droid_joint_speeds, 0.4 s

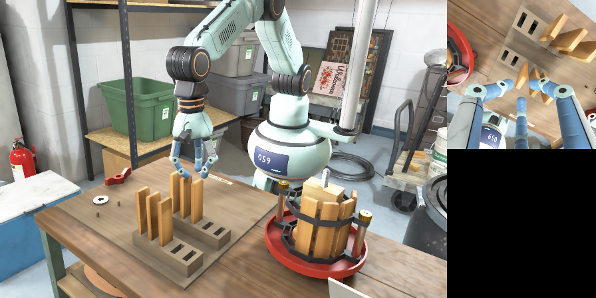R joints -4 38 77 5 62 90, 588 58 186, -1 8 -100, 3 -100 -8, 31, tips 0 -24 146, 20 12 147, -20 12 146. Torso joints 320. Base. Camera 1121 528 549, -74 -54 -39, -60 80 4

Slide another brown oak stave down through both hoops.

[-0.01, 0.07, 0.08, -0.01, -0.17, -0.02, 0.73, 0.000, 0.000, 0.000, 0.000, 0.000, 0.000, 0.000, 0.000, 0.000, 0.000, 0.000, 0.000, 0.000]
